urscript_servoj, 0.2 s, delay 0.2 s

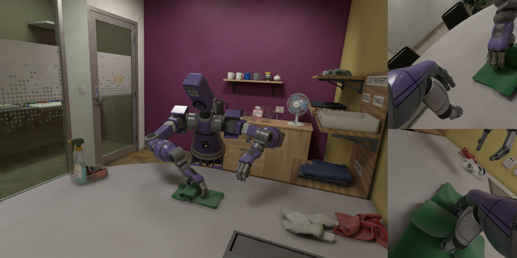R joints 107 20 -74 74 91 -60 -35, 590 40 20, 1 2 -100, 17 98 2, 63, tips 15 8 124, 21 85 125, 4 87 125, -12 84 121. L joints 113 61 -64 90 90 -63 -9, 618 272 154, 7 -5 -100, -82 57 -9, 46, tips 15 -16 124, 21 -78 125, 4 -77 126, -13 -78 121. Torso joints 278. Base. Camera 1693 223 617, -96 -18 -22, -19 98 4
servoj([1.8635, 0.3519, -1.2958, 1.2834, 1.5876, -1.0526, -0.6034]) # right
rq_move(87) # right
set_thumb([0.015, 0.008, 0.124]) # right
set_index([0.021, 0.085, 0.125]) # right
set_middle([0.004, 0.087, 0.125]) # right
set_ring([-0.012, 0.084, 0.121]) # right
servoj([1.9707, 1.0615, -1.1184, 1.5633, 1.5674, -1.1019, -0.1615]) # left
rq_move(132) # left
set_thumb([0.015, -0.016, 0.124]) # left
set_index([0.021, -0.078, 0.125]) # left
set_middle([0.004, -0.077, 0.126]) # left
set_ring([-0.013, -0.078, 0.121]) # left
set_torso([0.278])
set_base([0.000, 0.000, 0.0000])

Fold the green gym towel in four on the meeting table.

servoj([1.8601, 0.3525, -1.2963, 1.2823, 1.5876, -1.0504, -0.6057]) # right
rq_move(206) # right
set_thumb([0.016, 0.036, 0.121]) # right
set_index([0.021, 0.067, 0.123]) # right
set_middle([0.004, 0.072, 0.124]) # right
set_ring([-0.012, 0.073, 0.121]) # right
rq_move(131) # left
set_thumb([0.015, -0.017, 0.124]) # left
set_index([0.021, -0.077, 0.125]) # left
set_ring([-0.013, -0.077, 0.121]) # left
set_base([0.000, 0.000, -0.0001])
